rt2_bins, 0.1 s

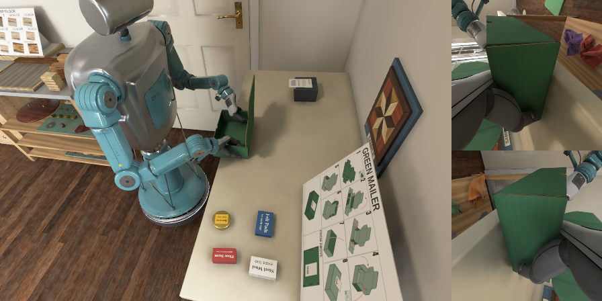R 493 -89 765, 74 -1 -67, 2 100 1, 5, tips 13 36 123, 21 56 123, 4 58 124. L 484 139 766, 74 8 -67, -11 99 0, 4, tips 14 -38 123, 22 -56 124, 4 -58 124. Base. Camera 665 -751 1561, -22 63 -74, 97 23 -10

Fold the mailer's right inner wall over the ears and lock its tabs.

0 131 127 131 128 128 128 255 128 128 128 128 128 128 128 128 128 131 127 130 128 128 128 254 128 129 128 128 127 128 128 128 128 128 128 128
